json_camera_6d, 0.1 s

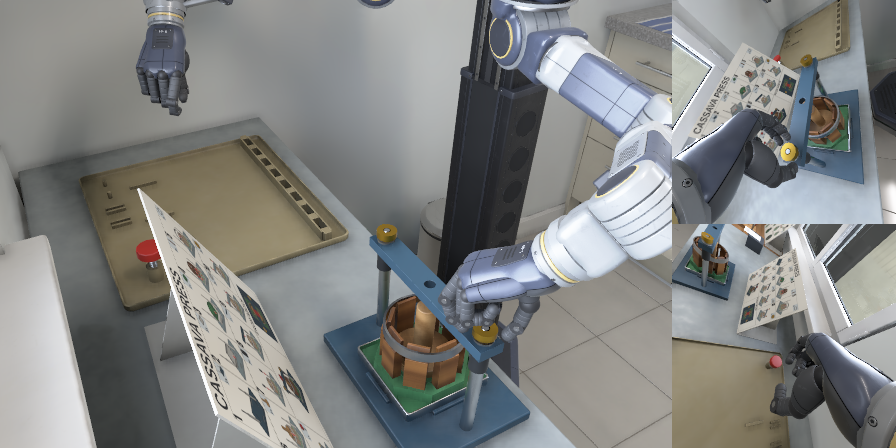R -270 -198 1042, 0 81 59, 2 59 -81, 20, tips 16 23 106, 17 71 108, 6 43 74, -10 41 66, -21 39 60. L 177 118 703, 1 81 59, 90 26 -36, 36, tips 15 -21 124, 24 -72 126, 6 -72 126, -9 -40 65, -21 -39 59. Base. Camera 725, -1 -81 -59
{"right": {"position": [-0.270, -0.198, 1.042], "rotation": [1.000, -0.012, 0.012, 0.016, 0.590, -0.807], "gripper": 0.020, "thumb": [0.016, 0.023, 0.106], "index": [0.017, 0.071, 0.108], "middle": [0.006, 0.043, 0.074], "ring": [-0.010, 0.041, 0.066], "little": [-0.021, 0.039, 0.060]}, "left": {"position": [0.177, 0.118, 0.703], "rotation": [0.445, -0.531, 0.721, 0.895, 0.255, -0.365], "gripper": 0.036, "thumb": [0.015, -0.021, 0.124], "index": [0.024, -0.072, 0.126], "middle": [0.006, -0.072, 0.126], "ring": [-0.009, -0.040, 0.065], "little": [-0.021, -0.039, 0.059]}, "base": [0.000, 0.000, 0.000]}

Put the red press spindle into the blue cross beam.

{"right": {"position": [-0.270, -0.199, 1.042], "rotation": [1.000, -0.013, 0.011, 0.016, 0.589, -0.808], "gripper": 0.020, "thumb": [0.016, 0.023, 0.107], "index": [0.017, 0.071, 0.108], "middle": [0.006, 0.043, 0.074], "ring": [-0.010, 0.041, 0.065], "little": [-0.022, 0.039, 0.059]}, "left": {"position": [0.170, 0.100, 0.700], "rotation": [0.438, -0.533, 0.724, 0.899, 0.251, -0.359], "gripper": 0.047, "thumb": [0.015, -0.014, 0.125], "index": [0.024, -0.079, 0.126], "middle": [0.006, -0.080, 0.126], "ring": [-0.010, -0.040, 0.066], "little": [-0.021, -0.039, 0.059]}, "base": [0.000, 0.000, 0.000]}
